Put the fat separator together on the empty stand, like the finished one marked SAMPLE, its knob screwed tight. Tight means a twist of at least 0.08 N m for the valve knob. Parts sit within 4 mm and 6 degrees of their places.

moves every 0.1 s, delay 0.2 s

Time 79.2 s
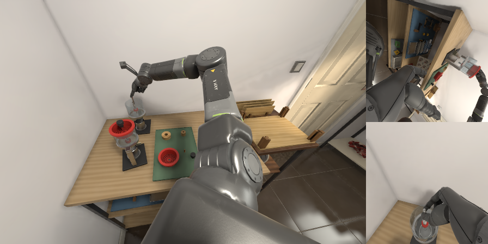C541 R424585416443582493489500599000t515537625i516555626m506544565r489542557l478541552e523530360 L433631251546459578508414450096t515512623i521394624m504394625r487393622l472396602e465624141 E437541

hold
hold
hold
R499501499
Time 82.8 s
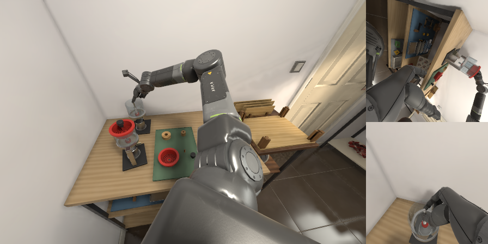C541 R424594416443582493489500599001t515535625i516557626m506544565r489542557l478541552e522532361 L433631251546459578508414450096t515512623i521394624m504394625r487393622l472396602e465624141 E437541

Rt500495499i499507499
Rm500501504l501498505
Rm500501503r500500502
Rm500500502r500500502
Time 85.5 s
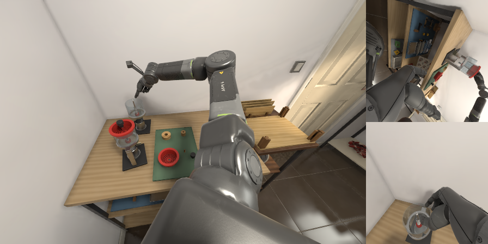C541 R431585416443582493489500599015t515526625i515569626m506543575r490540566l478539560e531532360 L433631251546459578508414450096t515512623i521394624m504394625r487393622l472396602e465624141 E437541

Rt498466484i504529487m500565506r498579518l490581517
Rt500483488i505516490r501554496l492570494
Ri503507495m501513495r502520493l496540479
Rt502497496m500506497r501511494l500513489
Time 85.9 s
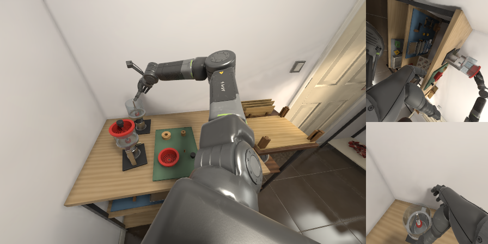C541 R431585416443582493489500599096t514471613i518623612m503617614r486604615l472584606e531532360 L433631251546459578508414450096t515512623i521394624m504394625r487393622l472396602e465624141 E437541

R503497498500499500500t501505504i500496504m500498503r500499502l503499501
R512492494501497499500t501505505i500495504r500498503
R524489487501495497500i500495504r500496504l502497504
R533493476502493496500t500504503i500495504m500496504r500498502l501498502
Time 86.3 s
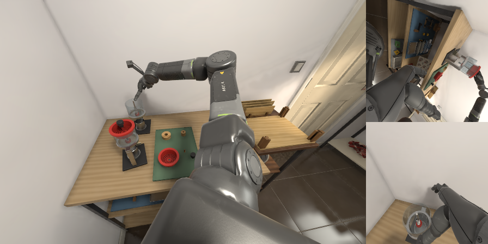C541 R431584416443582493489500599096t515465607i521629608m504629609r488628607l470623586e531532360 L433631251546459578508414450096t515512623i521394624m504394625r487393622l472396602e465624141 E437541

R537502466502492495500t500501501i501500500m500501500
R536510460502492495500t500502501i500498501m500499500r500499501
R533515458502492494500i500499501m500499501l500501499e537569487
R531520458502491494500m500498501
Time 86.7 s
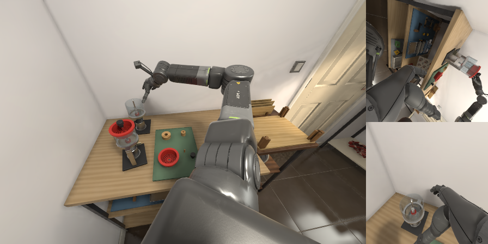C541 R445583406448585490480499598096t515471613i521623613m504624614r488623611l472618592e546542358 L433631251546459578508414450096t515512623i521394624m504394625r487393622l472396602e465624141 E437541

R530523459502491494500t500503502i500497502m500498502
R528524459502491494500t499500500i500499500m499500500
R527525459502492494500t500501501i500498501m500499501
R526527459502492494500t500499499i500501500e522536471
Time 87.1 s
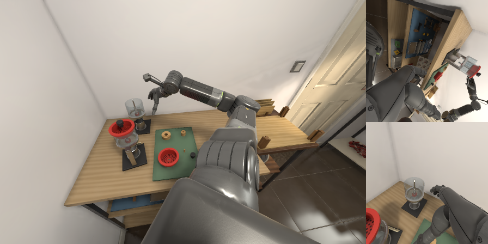C541 R456590392454588488470497595096t515472613i521622614m504622615r488623612l472618591e558569352 L433631251546459578508414450096t515512623i521394624m504394625r487393622l472396602e465624141 E437541

R526529460501492494500i500501500e523530469
R524530460501491494500e523526467
R523531461502491494500e522523465
R521532461502491495500m500501500e523519463
